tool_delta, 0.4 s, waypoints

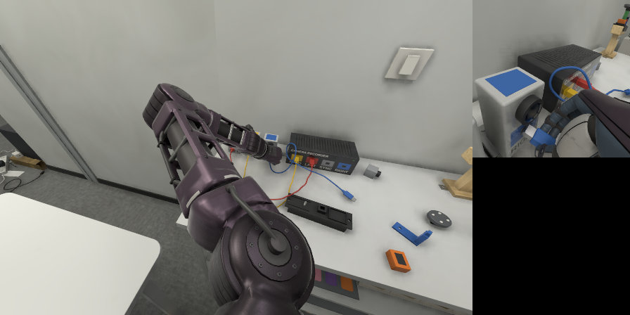R 135 488 556, 0 87 49, 100 -1 2, 11, tips 13 25 105, 19 49 105, 6 49 105, -8 36 47, -18 35 42. Base. Head -75 41. Camera 528, 0 66 75, 100 0 0

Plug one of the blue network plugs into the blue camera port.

R506499500492483519489t502515496i499493497m499493497r500500500l500500500 B500500500
